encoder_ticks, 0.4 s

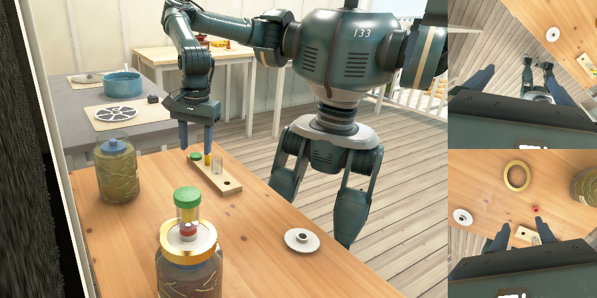R joints 108 40 -115 95 -77 76 40, 494 -206 208, 1 0 -100, 17 -99 0, 53. L joints -13 131 42 114 -44 92 -135, 331 253 437, 0 0 -100, 0 -100 0, 110. Torso joints 439. Base. Camera 1072 226 568, -76 -46 -45, -53 85 2
3281,2507,735,3126,1169,2911,2504,53,1906,3533,2525,3349,1545,3100,515,110,439,0,0,2048

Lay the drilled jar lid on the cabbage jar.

3230,2361,729,3126,1152,2839,2648,53,1906,3533,2525,3349,1545,3100,515,110,439,0,0,2048
